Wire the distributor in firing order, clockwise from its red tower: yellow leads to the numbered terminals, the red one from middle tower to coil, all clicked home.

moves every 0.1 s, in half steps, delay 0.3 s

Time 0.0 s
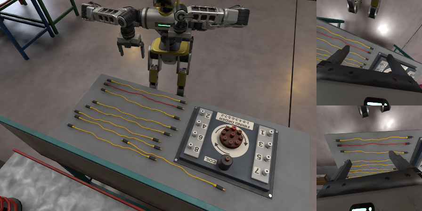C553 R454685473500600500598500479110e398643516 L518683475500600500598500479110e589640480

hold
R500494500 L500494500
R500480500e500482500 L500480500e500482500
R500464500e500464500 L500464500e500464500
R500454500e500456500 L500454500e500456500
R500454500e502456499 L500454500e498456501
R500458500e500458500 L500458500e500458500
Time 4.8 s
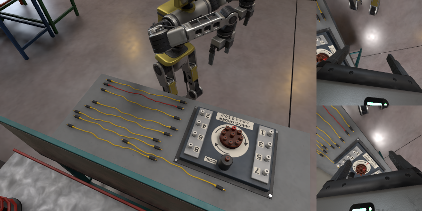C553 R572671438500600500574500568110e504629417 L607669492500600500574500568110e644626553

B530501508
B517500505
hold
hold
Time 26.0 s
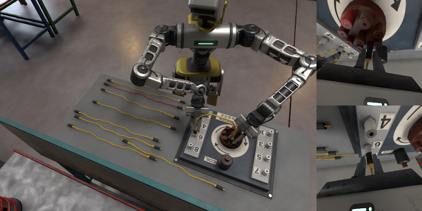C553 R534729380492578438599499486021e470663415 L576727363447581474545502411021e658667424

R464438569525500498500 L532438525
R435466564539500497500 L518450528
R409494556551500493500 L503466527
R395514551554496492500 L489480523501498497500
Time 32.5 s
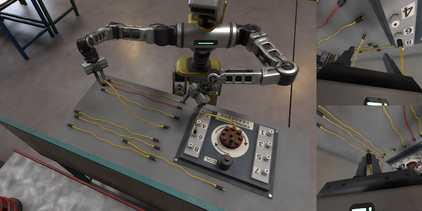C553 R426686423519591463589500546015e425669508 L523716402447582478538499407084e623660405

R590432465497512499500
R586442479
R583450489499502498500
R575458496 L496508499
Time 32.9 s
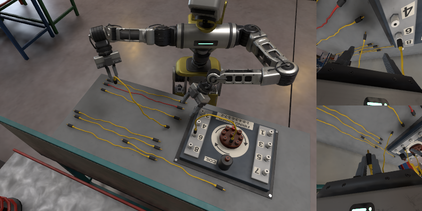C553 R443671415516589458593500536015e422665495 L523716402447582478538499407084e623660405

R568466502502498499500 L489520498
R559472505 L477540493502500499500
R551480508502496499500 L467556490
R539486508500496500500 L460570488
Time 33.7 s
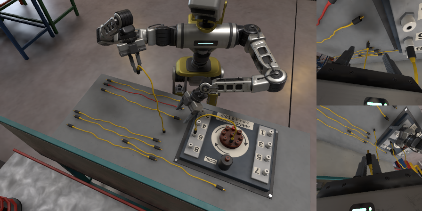C553 R470658415517590459593500538015e422655478 L513735399447582479538500407084e613671403

L486526496
L495510497
L497502499
L500500500
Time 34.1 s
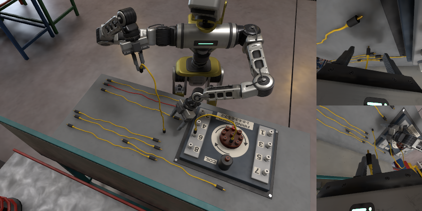C553 R472657416517590459592500539015e422654476 L508744398447582479538500407084e606678404

hold
L499502498502500499490
L487510494503500501500
L475520487503500503478
L467528484505500503500
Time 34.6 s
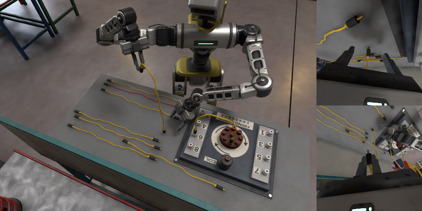C553 R472657416517590459592500539015e422654476 L507744398447582479538500407084e605678404

L462528481504500501488
L460522482503500501500
L463518485503500501488
L473512488
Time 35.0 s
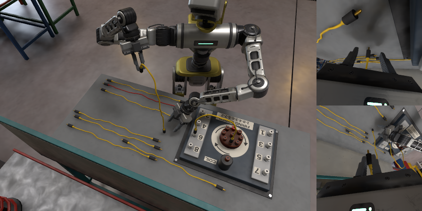C553 R472657416517590459592500539015e422654476 L502749395446582481538503407050e599682405

L480506492500500500494
hold
L497500499498500501468
hold
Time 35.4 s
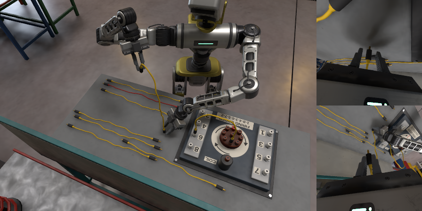C553 R472657416517590459592500539015e422654476 L494752391446582482537505407032e592684407

hold
hold
L500498500
R507506502 L500488500
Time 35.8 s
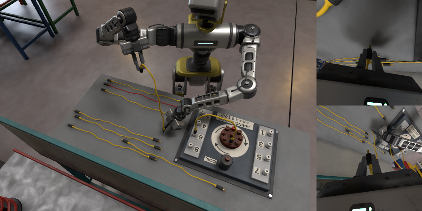C553 R472657416517590459592500539015e422654476 L494752391446582482537504407015e592684407

R518512504502498499500 L502470499e504474492
R543524502504496501500 L512446498
R571534497505496503500e511478463 L522426497
R590538491505496503500e516470446 L540408493501500502500
R594538489507498502500 L556394490
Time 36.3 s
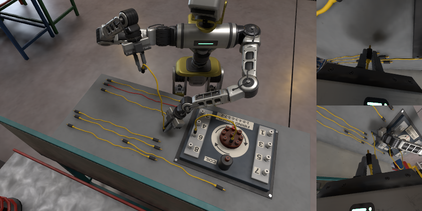C553 R476660416517590461592500540015e422654475 L495746391446582482537504407015e594679405

R588536491507498502500 L566392488
R579532490504500501500 L572396488498502501500
R573528492503500501500 L578400488e587442508
R570528495503500501500 L585406488500504500500e588444517
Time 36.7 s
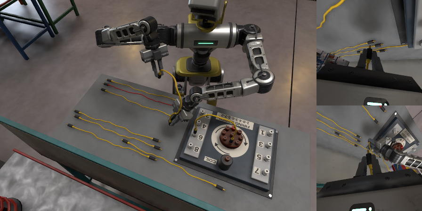C553 R498670414516593466591500542015e427647460 L508721389445581481537504407015e607666403

R570528495503502501500 L592414490
R571528493502504499500e550474441 L598422490501504497500
R575530489502506499500e556474441 L611442490502506493500
R578532488500506500500 L619462491503508490500
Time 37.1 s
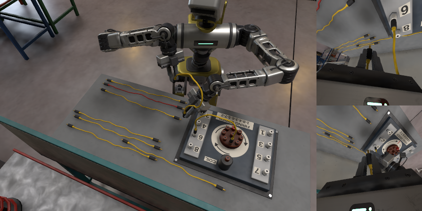C553 R512675413514594468591500541015e436643446 L525703387444581482536504407015e627655406

R581534483497506499500 L625488489502510489500
R579536477495508497500 L627508482504508486500
R574536469492510496500 L624524473504506486500
R569536460492510496500 L621534463504504488500e555516545
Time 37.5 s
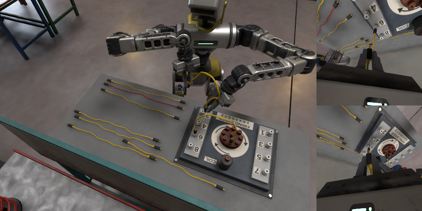C553 R532683409513593467594500535015e451638432 L554694384449585486530503405015e647653415

R564536453490510497500 L614538451502500489500e539512535
R560536446488510496500 L608534438501496491500e528512526
R557536438485510494500 L603534431500492494500
R557540432484510495500 L600534426499490496500
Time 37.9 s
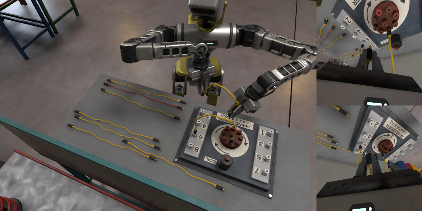C553 R545691402512591461596500529015e466639421 L577700377456589489528503404015e659657425

R556542424482510496500e564520476 L596532421498488501500
R556546417480512496500 L591528419497488503500
R553552414480512496500 L582528419492486509500
R549558420482510496500 L568532426492484513500
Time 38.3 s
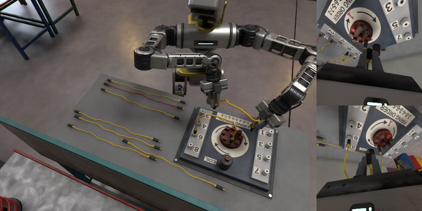C553 R560701384511585448598500520015e480643415 L602708358458590486536502407015e662661428

R535560442486506496500 L547544446492488513500
R519558464491504499500e532536493 L525552468492492509500
R507542483e520520497 L510546486
R501526496 L503534497498498501500
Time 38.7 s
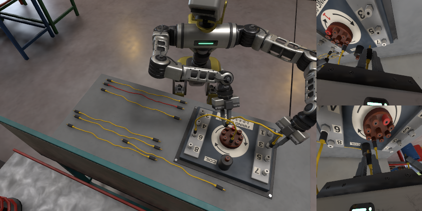C553 R569714370509578438599499513015e494653411 L615717344452585477544501410015e661666426

L500518500
R498504501
hold
hold
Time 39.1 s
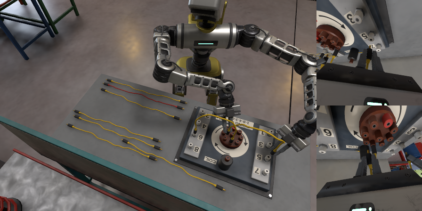C553 R570719368508577437599500513015e496656411 L616723343452584475546500411015e661670427

R499512498497500499500 L498510501497500503500
R499524496495502497500 L497520499496500506500
R499526498 L499522498e501504502
R500524500 L500522500
R500522500 L500520500
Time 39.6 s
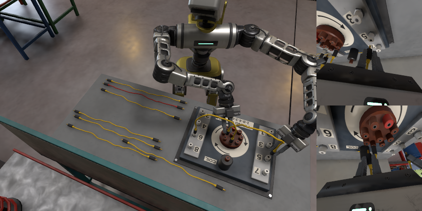C553 R570722368509576435599499512015e497658411 L616725343450583474546500411015e661672427

R500520500 L498520501
R500512500 L498512501
hold
hold
